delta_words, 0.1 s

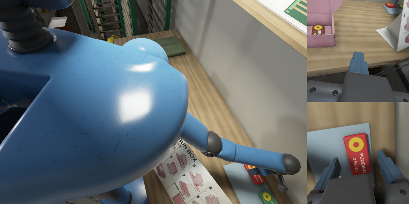R 531 897 220, 2 99 15, 96 -6 27, 78. L -232 807 543, 91 41 -4, -4 0 -100, 0. Base. Camera 970, -1 81 59, 100 1 0

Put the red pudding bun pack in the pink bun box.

R right 2 down 1 near 6 tipright 1 L away 1 open 1 B500500500
